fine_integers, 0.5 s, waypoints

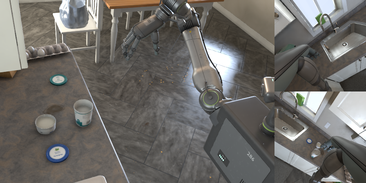R 373 -460 415, 0 0 -100, 100 0 0, 114, tips 18 -12 147, 25 124 149, 5 124 149, -15 125 145, -33 123 123. L 442 405 328, 0 0 -100, -100 0 0, 114, tips 18 13 147, 25 -124 148, 5 -124 149, -15 -125 145, -33 -123 122. Camera 869 430 1073, -37 -66 -65, -91 39 12
37253,-46035,41460,-22196,-22202,41,11420,1776,-1231,14709,2508,12368,14856,470,12437,14910,-1492,12475,14474,-3340,12271,12253,44166,40525,32824,22206,-22211,-34,11420,1790,1259,14701,2510,-12407,14843,478,-12448,14911,-1493,-12510,14472,-3345,-12295,12239

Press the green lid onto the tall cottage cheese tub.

43648,-51478,44702,-22457,-22623,-2318,11332,1788,-997,14744,2503,12131,14895,471,12147,14910,-1493,12209,14473,-3343,12095,12339,44218,40483,32848,22210,-22215,-20,11420,1790,1258,14702,2510,-12407,14843,478,-12448,14911,-1494,-12510,14472,-3345,-12294,12240
